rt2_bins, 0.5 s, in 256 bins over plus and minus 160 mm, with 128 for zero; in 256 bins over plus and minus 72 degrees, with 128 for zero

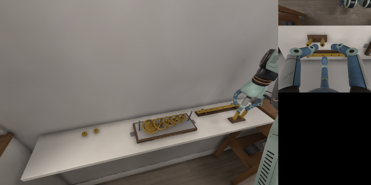R 369 -415 109, 0 1 -100, 51 86 1, 40, tips 0 -28 146, 25 14 147, -24 14 147. Base. Camera 65 190 558, 75 -18 -63, -23 -97 0

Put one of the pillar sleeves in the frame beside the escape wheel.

0 126 122 112 128 128 128 183 128 128 128 128 128 128 128 128 128 128 128 128
